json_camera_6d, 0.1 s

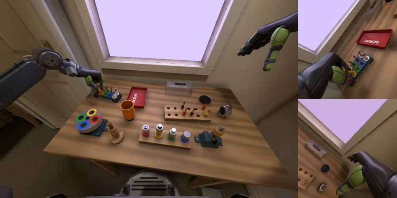R 359 -139 342, 0 70 71, 0 -71 70, 96, tips 15 -12 123, 21 106 124, 4 106 125, -13 107 122, -28 104 102. L -269 -60 533, 2 69 72, -61 58 -54, 1, tips 15 -34 125, 16 -57 126, 7 -44 68, -10 -41 61, -22 -40 55. Camera 412, 0 -70 -72
{"right": {"position": [0.359, -0.139, 0.342], "rotation": [-1.000, -0.001, 0.001, 0.001, -0.715, 0.699], "gripper": 0.096, "thumb": [0.015, -0.012, 0.123], "index": [0.021, 0.106, 0.124], "middle": [0.004, 0.106, 0.125], "ring": [-0.013, 0.107, 0.122], "little": [-0.028, 0.104, 0.102]}, "left": {"position": [-0.269, -0.060, 0.533], "rotation": [0.794, 0.429, -0.431, -0.608, 0.581, -0.541], "gripper": 0.001, "thumb": [0.015, -0.034, 0.125], "index": [0.016, -0.057, 0.126], "middle": [0.007, -0.044, 0.068], "ring": [-0.010, -0.041, 0.061], "little": [-0.022, -0.040, 0.055]}}

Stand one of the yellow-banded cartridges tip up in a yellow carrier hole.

{"right": {"position": [0.359, -0.139, 0.342], "rotation": [-1.000, -0.001, 0.001, 0.001, -0.716, 0.699], "gripper": 0.096, "thumb": [0.015, -0.012, 0.123], "index": [0.021, 0.106, 0.124], "middle": [0.004, 0.106, 0.125], "ring": [-0.013, 0.107, 0.122], "little": [-0.028, 0.104, 0.102]}, "left": {"position": [-0.269, -0.056, 0.537], "rotation": [0.793, 0.430, -0.431, -0.608, 0.581, -0.541], "gripper": 0.000, "thumb": [0.016, -0.041, 0.123], "index": [0.017, -0.050, 0.124], "middle": [0.006, -0.044, 0.068], "ring": [-0.010, -0.041, 0.061], "little": [-0.022, -0.040, 0.055]}}
